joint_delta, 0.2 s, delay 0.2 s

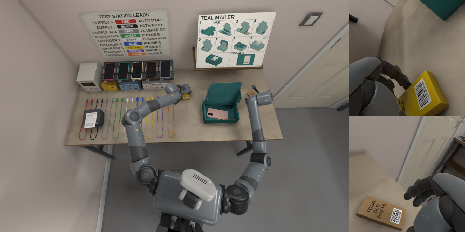R joints 52 41 -22 76 23 -87 73, 749 -356 948, 22 16 -96, 63 -78 2, 82, tips 17 -3 124, 28 96 125, 6 96 125, -17 96 121. L joints 93 55 -106 82 103 -20 -19, 742 157 840, 31 10 -95, -54 83 -8, 36, tips 17 -9 123, 27 -80 125, 6 -44 75, -13 -40 66. Torso joints 533. Base. Camera 67 38 1940, 39 13 -91, 23 -97 -3

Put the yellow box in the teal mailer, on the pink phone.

R500500500499500500500499t500500500i500499500m500500500r500500500 L499500500499500500500481t501486499i499514498m500500498r500500497
